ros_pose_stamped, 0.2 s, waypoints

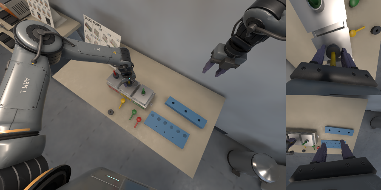R 570 -180 459, 1 0 -100, -2 -100 0, 46. L 527 230 166, 0 0 -100, -73 68 0, 51. Base. Head 19 69. Camera 213 18 868, 34 12 -93, 32 -95 0
right_pose: {position: {x: 0.5698, y: -0.1804, z: 0.4593}, orientation: {x: -1.000, y: 0.008, z: -0.003, w: 0.001}}
right_gripper: {position: 0.0455}
left_pose: {position: {x: 0.5267, y: 0.2295, z: 0.1663}, orientation: {x: -0.397, y: 0.918, z: 0.000, w: 0.001}}
left_gripper: {position: 0.0508}
base: {forward: 0.0000, left: 0.0000, turn_left: 0.000}
head: {pan: 0.330, tilt: 1.198}

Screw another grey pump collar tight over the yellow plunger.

left_pose: {position: {x: 0.5267, y: 0.2296, z: 0.1663}, orientation: {x: -0.528, y: 0.849, z: 0.000, w: 0.001}}
base: {forward: 0.0000, left: -0.0001, turn_left: 0.000}
head: {pan: 0.329, tilt: 1.195}
